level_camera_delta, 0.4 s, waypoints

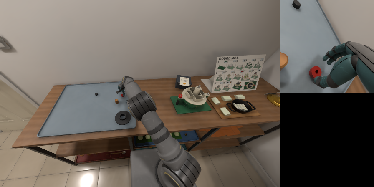R -147 612 581, 0 100 0, -55 0 84, 40, tips 12 13 104, 20 65 106, 5 65 105. Base. Head -6 47. Camera 661, 0 73 68, 100 0 0

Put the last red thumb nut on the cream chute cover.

R501526500501499500491t500505500i500494500m500495500 B500500500 E499500
